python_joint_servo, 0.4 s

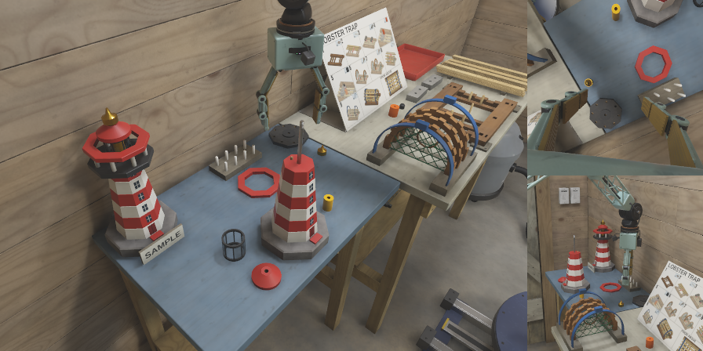R joints -21 58 73 1 50 56, 918 352 121, -1 0 -100, 57 82 -1, 132. Torso joints 179. Camera 375 1061 664, 52 -57 -64, -74 -67 0
arm.servo_j([-0.375, 1.012, 1.274, 0.011, 0.868, 0.974])
arm.gripper.move(0.132)
torso.move(0.179)

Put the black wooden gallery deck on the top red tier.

arm.servo_j([-0.303, 1.088, 1.184, -0.003, 0.870, 0.866])
